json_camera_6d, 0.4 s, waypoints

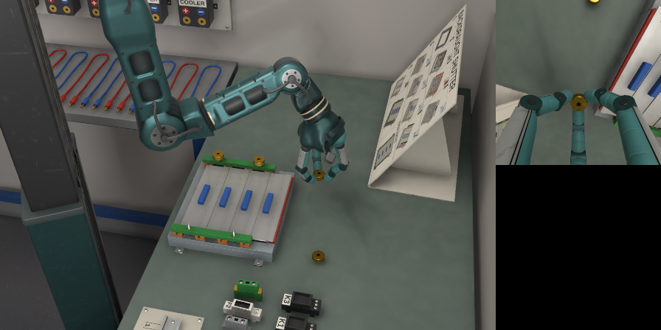R 153 18 1379, 4 75 66, -91 -25 34, 20, tips 0 -18 152, 16 9 152, -16 9 152. Base. Camera 1022, -4 -75 -66
{"arm": {"position": [0.153, 0.018, 1.379], "rotation": [-0.419, 0.609, -0.673, -0.907, -0.251, 0.337], "gripper": 0.020, "thumb": [0.000, -0.018, 0.152], "index": [0.016, 0.009, 0.152], "middle": [-0.016, 0.009, 0.152]}, "base": [0.000, 0.000, 0.000]}

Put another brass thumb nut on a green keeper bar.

{"arm": {"position": [0.146, 0.041, 1.348], "rotation": [-0.195, 0.650, -0.735, -0.980, -0.097, 0.174], "gripper": 0.006, "thumb": [0.000, -0.008, 0.148], "index": [0.003, 0.002, 0.146], "middle": [-0.004, 0.002, 0.145]}, "base": [-0.002, 0.000, 0.000]}
